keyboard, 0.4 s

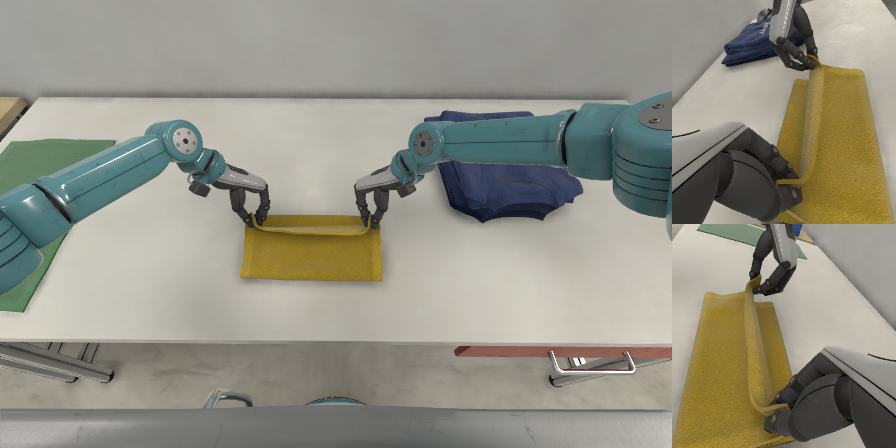R 73 559 384, 0 94 -35, -76 22 61, 0, tips 15 37 126, 20 51 126, 4 52 125. L -174 560 386, 0 94 -35, -78 -22 -59, 0, tips 16 -40 124, 22 -55 125, 4 -54 124. Base. Head 0 56. Camera 1432, 0 83 56, 100 0 0

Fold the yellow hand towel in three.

R> f21 w12 k4 L> f21 w12 k4
